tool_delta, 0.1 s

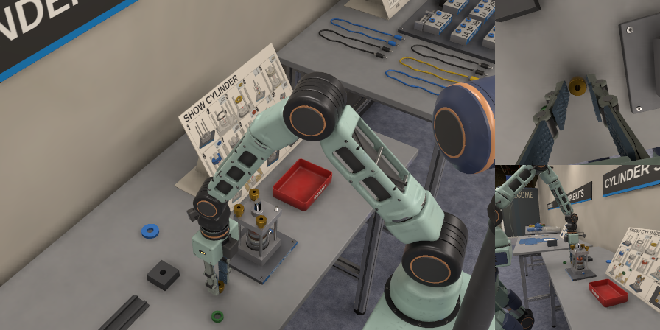R -78 1250 963, 1 100 0, 57 -1 82, 29. Camera 1289, -1 67 74, 100 1 0

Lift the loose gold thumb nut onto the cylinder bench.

R500500500500500500508
